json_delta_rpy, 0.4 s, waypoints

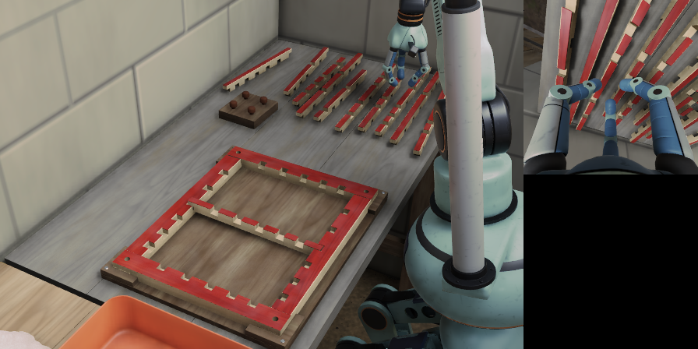R 214 -368 79, 0 1 -100, 100 -4 0, 31, tips 0 -24 147, 20 12 147, -21 12 146. Base. Camera -245 1161 889, 40 -71 -58, -87 -49 0

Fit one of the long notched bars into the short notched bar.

{"arm": {"position": {"x": -3.8, "y": -18.6, "z": -24.5}, "rotation": {"roll": -0.4, "pitch": 0.3, "yaw": 2.5}, "grip": 0.23, "thumb": {"thumb_x": 0.0, "thumb_y": -0.1, "thumb_z": 0.0}, "index": {"index_x": 0.8, "index_y": -0.1, "index_z": 0.2}, "middle": {"middle_x": 0.1, "middle_y": 0.8, "middle_z": -0.1}}, "base": {"forward": -0.5, "left": -0.3, "turn_left": 0.0}}
